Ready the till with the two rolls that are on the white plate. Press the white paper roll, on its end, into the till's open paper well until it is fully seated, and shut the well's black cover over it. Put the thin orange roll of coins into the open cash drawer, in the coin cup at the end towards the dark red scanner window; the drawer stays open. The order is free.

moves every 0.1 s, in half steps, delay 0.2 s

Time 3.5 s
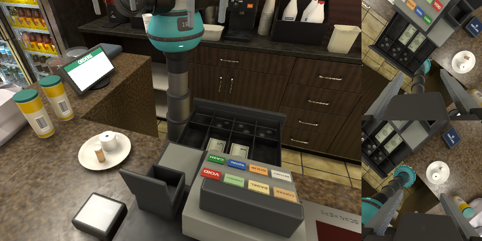C539 R459536406500600500409500458080e405491443 L517544398500600500409500458080e569501439

hold
R496508498
R493518495
R483536492498498500500
R473558487496496498500
R464578481496496498500
R458590479496496498500e453588490
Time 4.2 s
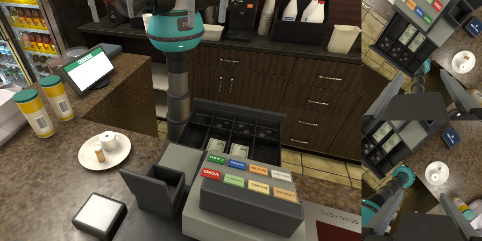C539 R457542404501600499410500457080e402494442 L517544398500600500409500458080e569501439

R458592479494496497500e463576507
R462590481494496497500e476540531
R460590481494496499500e487512543
R456592480494496499500e491502541
R456594480494496499500e494500531
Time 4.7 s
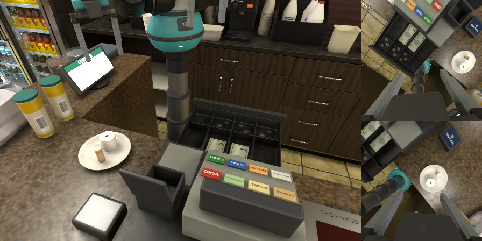C539 R446567398504600495412501453080e391513442 L517544398500600500409500458080e569501439

R456596482494496499500
R459596489494494497500
R462596497494494497500
R467598508494496499500
R472596517494496499500e503494492
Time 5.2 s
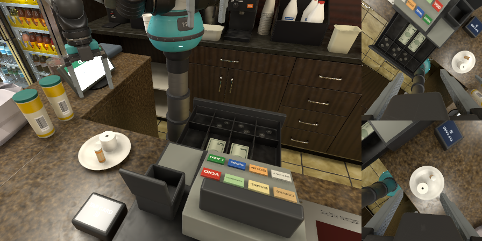C539 R436593394507599490414501449080e390514450 L517544398500600500409500458080e569501439

R477596523494496497500
R480596530494496497500
R482592532494496499500
R484582530494496499500
R489566525496496498500
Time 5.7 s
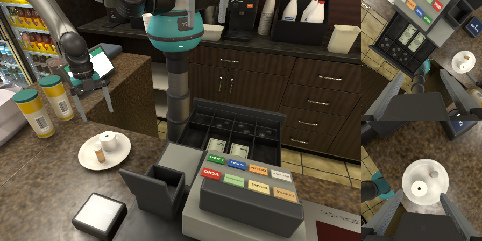C539 R429620399510598486416501445080e390515447 L517544398500600500409500458080e569501439

R494544517
R495524509498498500500
R498510504
hold
hold
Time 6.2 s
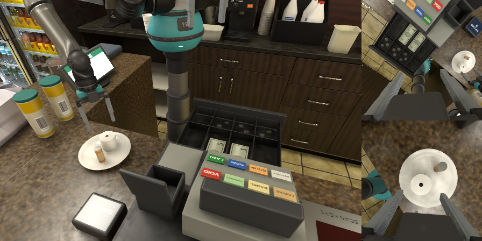C539 R427633404512598483418500443080e389521443 L517544398500600500409500458080e569501439

R503510494
R507524491
R509538489
R510546487502500502500
R507546489
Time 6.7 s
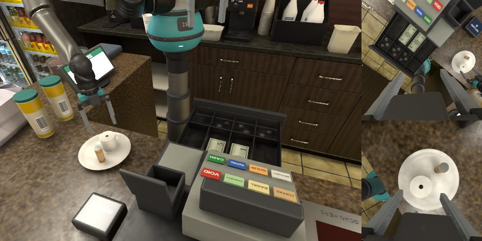C539 R428637403512598483418500443080e389524441 L517544398500600500409500458080e569501439

R505540493
R502528496
R502516498
R500508500
hold
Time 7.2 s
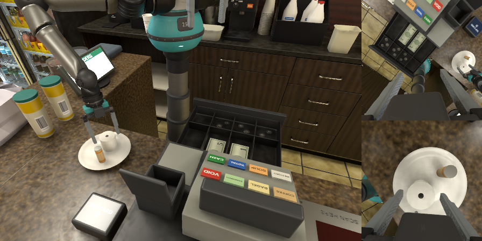C539 R430647400511598483418500443080e390533433 L517544398500600500409500458080e569501439

hold
R500498500500500500464
hold
R500500500
hold
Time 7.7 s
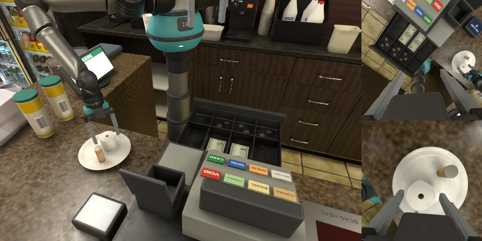C539 R430648400511598483418500443077e390534433 L517544398500600500409500458080e569501439

hold
hold
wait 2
R500490500
R500478500
R505460495
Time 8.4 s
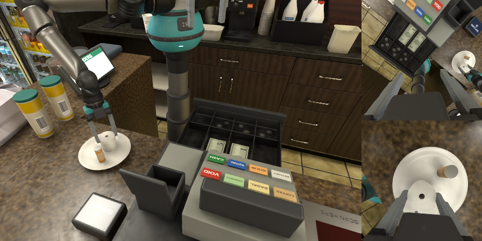C539 R430648400511598483418500443059e390534433 L517544398500600500409500458080e569501439

R512446487
R522438472500502500500e495480522
R534438458500504500500
R543440447500504498500
R548442440498504498500
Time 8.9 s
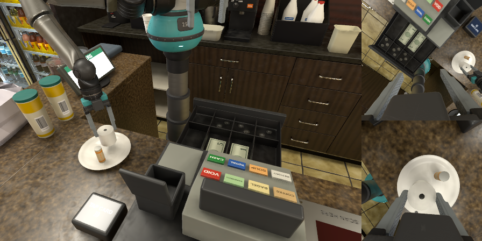C539 R432636397511598483417500444059e389528437 L517544398500600500409500458080e569501439

R552448436498504500500
R555450432500506500500
R555454430500506500500
R555458428500506500500
R558460427500506500500
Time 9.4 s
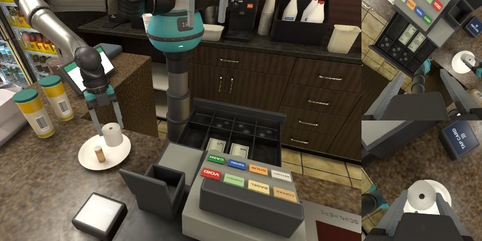C539 R445620381511598483415500447059e391533431 L517544398500600500409500458080e569501439

R558460427498506500500
R558458427498508500500
R558458427498508500500e555528434
R557458429498506502500e561518435
R557460429498506502500
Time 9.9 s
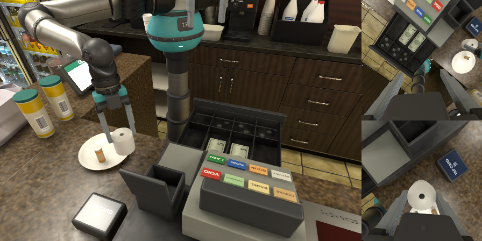C539 R461609362510598482412500453059e401544414 L517544398500600500409500458080e569501439

R555466430500506500500
R555474430500506500500
R551490434
R548504440
R543512445496500499500
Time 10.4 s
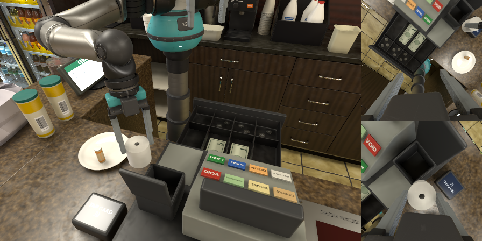C539 R476599343508598483409500458059e419548397 L517544398500600500409500458080e569501439

R536516452
R527514465
R517508478
R507504491
hold
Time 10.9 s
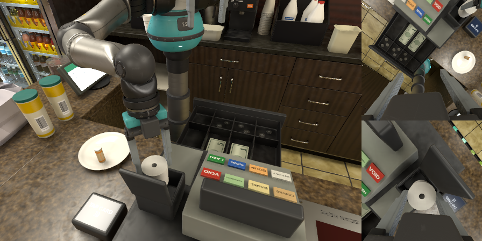C539 R487601329509598482409500458059e436550389 L517544398500600500409500458080e569501439

hold
hold
R501508504
R505516511
R504530513
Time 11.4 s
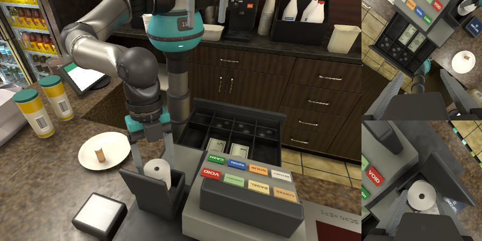C539 R488602328509598481409500458059e437550389 L517544398500600500409500458080e569501439

R503542510
R501550506
R500552502
R500546500
R500534500
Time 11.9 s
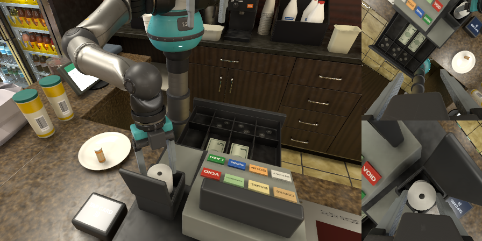C539 R489611330509598481409500459059e436554390 L517544398500600500409500458080e569501439

R500528500500500502500
R500524500
R500520502
R498514502
R498514500
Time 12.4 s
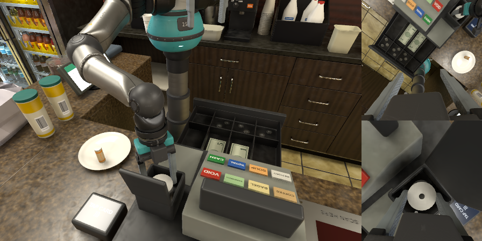C539 R489621330508598481409500459059e437558390 L517544398500600500409500458080e569501439

R500516500
hold
hold
R500510502500500502500
R500504502500500502510
R500502500500500502506
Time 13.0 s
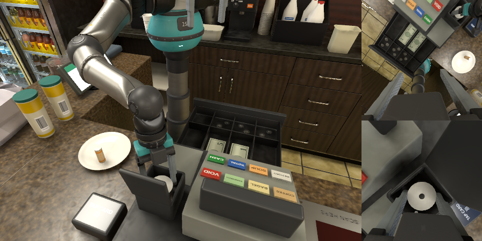C539 R489622330509598481409500459059e438558391 L517544399500600500409500458080e569501439

hold
R500498500
hold
hold
R498488500
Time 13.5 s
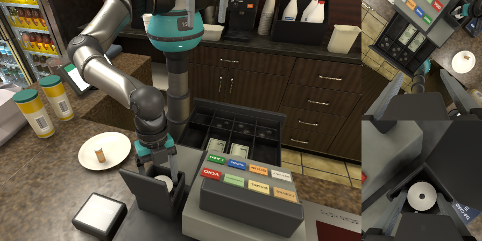C539 R489622330508598481409499459065e437558391 L517544398500600500409500458080e569501439

R500472500
R500452500
R500438498500502500460
R499424494498506498460
R495414489494510497460
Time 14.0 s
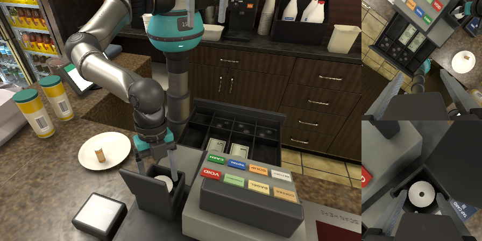C539 R489616330508598481409499459065e436556390 L517544398500600500409500458080e569501439

R492408485492514497460
R492406481492516497460
R491412473490518497464
R487422462488520497500
R479444447488518497500
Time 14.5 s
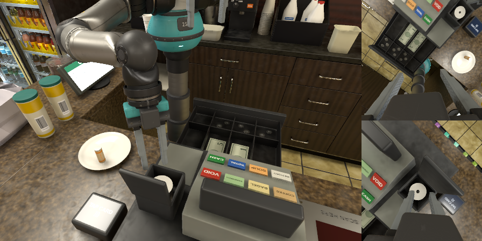C539 R488593327508596475405500468027e435547389 L517544398500600500409500458080e569501439

R474466434490516497500
R473490430494510499500
R476510436496504499500
R483530456
R491544477
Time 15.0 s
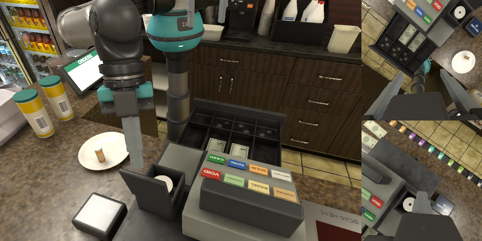C539 R482580312506594466401500483000e440541387 L517544398500600500409500458080e569501439

R495542491
R500530498
R500518500
hold
hold
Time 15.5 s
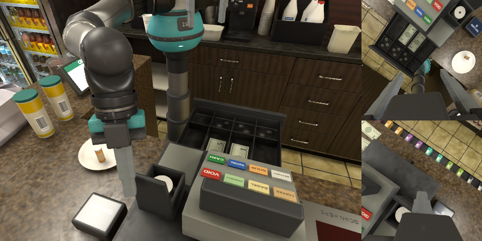C539 R480589306507593465401501483000e444543386 L517544398500600500409500458080e569501439

hold
R504500513
R511500526
R515502538500500502500
R520502549
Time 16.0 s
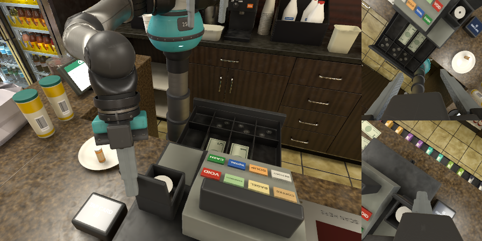C539 R480589307507593465401501483000e443544386 L517544398500600500409500458080e569501439

R521504555
R523506557
R523512559
R523520557
R520530553
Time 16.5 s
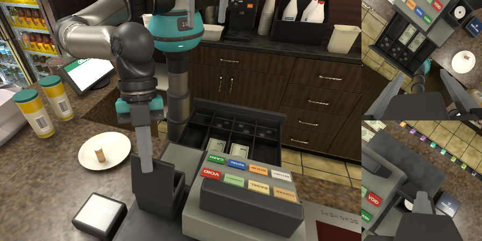C539 R486590321505593464401499483000e434546389 L517544398500600500409500458080e569501439

R516538546
R513546538
R512550532
R509548523
R506544517
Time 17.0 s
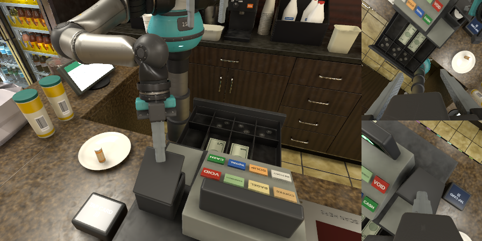C539 R490600334505593464401499484000e430551392 L517544398500600500409500458080e569501439

R503534508
R501526506
R502518502
R500512500
R500510500
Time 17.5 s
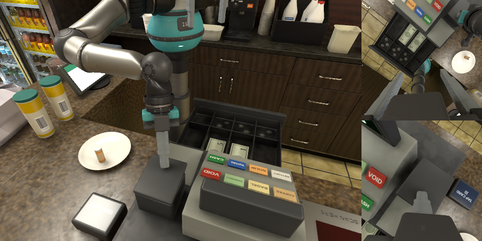C539 R492610338505593464401499484000e429555393 L517544398500600500409500458080e569501439

R500508502
R502508502
R500508500
R500506500
R500506500
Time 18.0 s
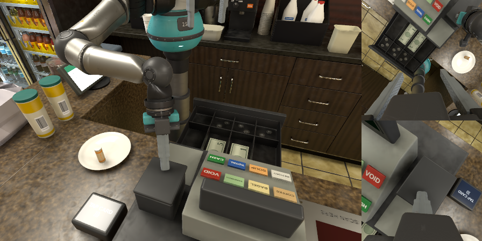C539 R492612338505593464401499484000e429556393 L517544398500600500409500458080e569501439

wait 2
R500496500
R498484500
R494468503500498500500
R487462510500496500540
R469474522500490500540
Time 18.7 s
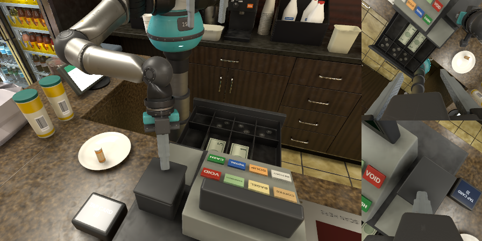C539 R492611338505593464401499484000e429555393 L517544398500600500409500458080e569501439

R451492534500484498540
R434512544500482498540
R427526551500478498540
R425532553498476498533
R423532555498478498500
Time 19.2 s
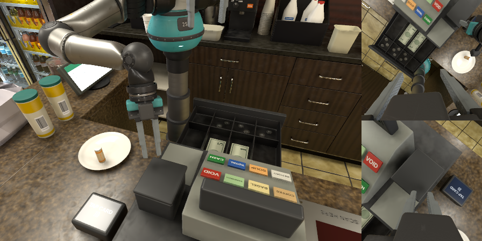C539 R481607345510593465404500473027e416551400 L517544398500600500409500458080e569501439

R421530554500478500500
R421530554500476500500
R423530553498476498500
R423530555498478498500
R423530553498478498500
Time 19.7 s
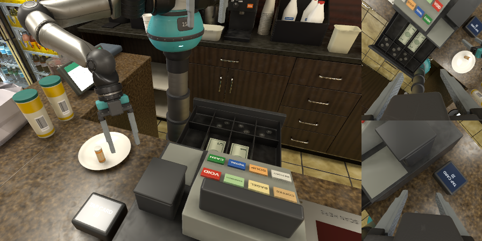C539 R462614358517592466411500455060e396542419 L517544398500600500409500458080e569501439

R427528551500478500500
R449520534500486500500
R471512519500492500500
R480506512500496500500
R481504510500496500500e507468495
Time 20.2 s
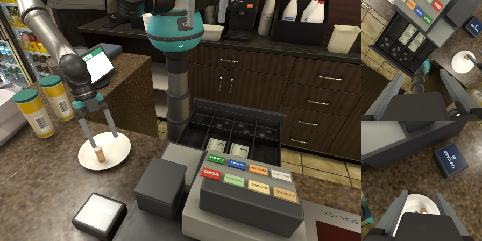C539 R441623372526591469423500437060e390529434 L517544398500600500409500458080e569501439

R483504510500494500500e521450476
R483506510e528446467
R487504508500496500500e531448462
R487506510498494500500e536452458
R484506512500494500500e542458457
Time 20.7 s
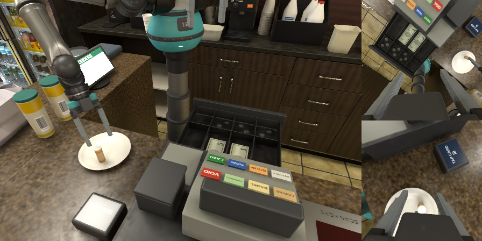C539 R436625375527591469425500434060e393519431 L517544398500600500409500458080e569501439

R482508514500492500500e544464453
R473512519500490500500e549472448
R462516529500488500500
R460516529500486500500
R467512524500490498500e496508501
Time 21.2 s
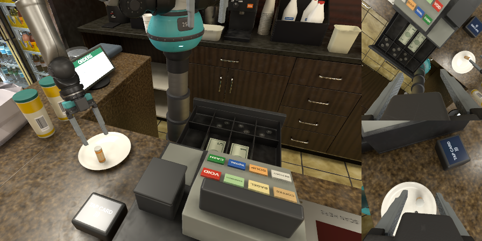C539 R431627379529591471430500429060e404509418 L517544398500600500409500458080e569501439

R478508517500494500500
hold
R498502504
hold
hold
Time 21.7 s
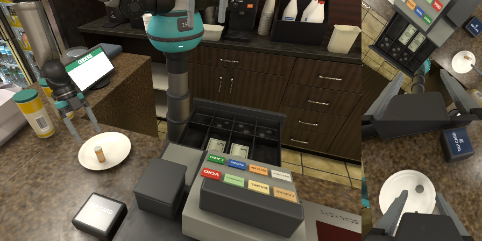C539 R424630384532591472435499424060e405509417 L517544398500600500409500458080e569501439

R504514499500500500492
R508528499500500498500e474534511
R510546497e466552516
R511558495e466566516
R513556494e474564511
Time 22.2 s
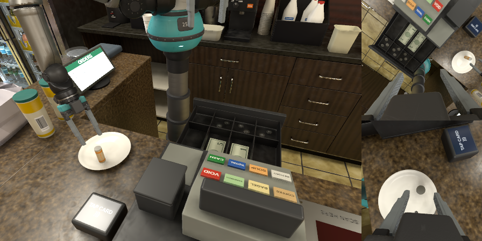C539 R425634384532591472435500424052e402513418 L517544398500600500409500458080e569501439

R511546491e485552504
R509534493e492538501
R504522497e496524499
R502510498e498514500
Re500502500
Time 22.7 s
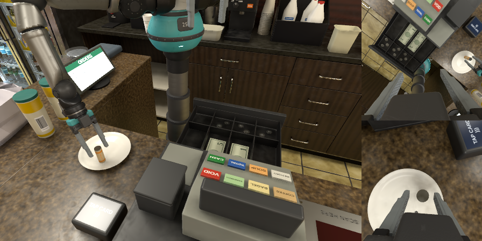C539 R428647382533590472435500424052e396528420 L517544398500600500409500458080e569501439

Re500502500
R500500500502500500460e500500500
R500500500502500500460
R500500500500500500460
R500500500500500500460
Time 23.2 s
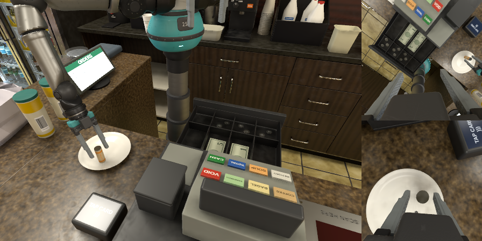C539 R428647382532591473435500424045e396530420 L517544398500600500409500458080e569501439

hold
hold
hold
hold
R500490500
R500478500
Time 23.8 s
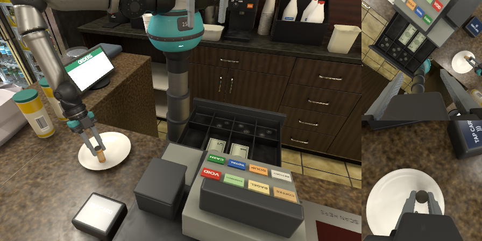C539 R428648382532591473435500424024e396530420 L517544398500600500409500458080e569501439

R506458499
R512442500498498498500
R526432503
R543430508500496500500
R561434510500494500500
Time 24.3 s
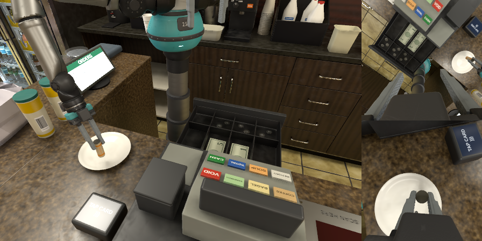C539 R430638382533590473436500423024e398522420 L517544398500600500409500458080e569501439

R575438510500492500500
R584448509500492498500
R590460507500492498500
R596474506500490498500
R596488504500490498500
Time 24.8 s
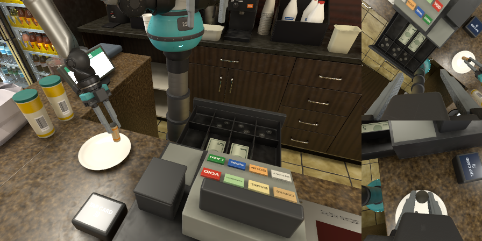C539 R446622385534591475440500420024e402508422 L517544398500600500409500458080e569501439

R585496501500490500500e486566482
R570500501500492500500
R566502502498494498500e474608501
R554502501498496498500e467646522
R548500502500496498500e480664534
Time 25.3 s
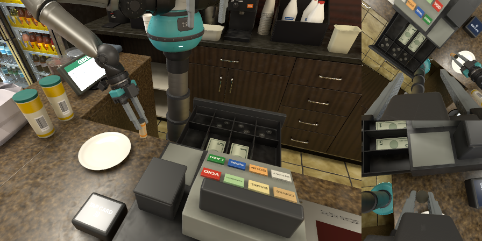C539 R471618386535591478448500415024e399521418 L517544398500600500409500458080e569501439

R548500504500494498500e508640519
R548502506e524610505
R548500504498496500500
R565502510500494500500
R589504517500490500500
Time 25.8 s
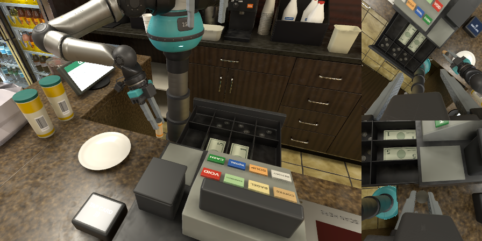C539 R484619387537590479451500413024e398558423 L517544398500600500409500458080e569501439

R602502519500490500500
R604502521500490500500
R602502523500490498500e596542458
R602502523500490498500e591516451
R602500521500490498500e593506453
